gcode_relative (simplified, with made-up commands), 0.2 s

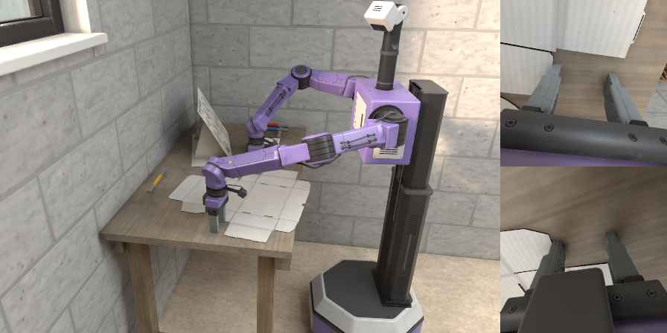R 535 -91 12, 0 0 -100, -23 -97 0, 55. L 643 370 12, 0 0 -100, 23 97 0, 55. Base. Camera 451 1560 801, 6 -90 -43, -100 -7 0

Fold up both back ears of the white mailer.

T1 G91 G1 X-0.1 Y1.2 Z9.7
T2 G91 G1 X0.0 Y0.0 Z0.0 A0.0 B0.0 C0.0 S55.0
